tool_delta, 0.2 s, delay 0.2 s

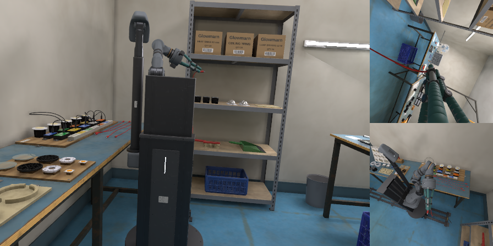R 86 -85 1728, 89 42 18, 4 -46 89, 10. Base. Camera 1124, 1 16 99, 100 -6 0

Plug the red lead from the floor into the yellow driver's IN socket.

R469519483500500500490 B500500500
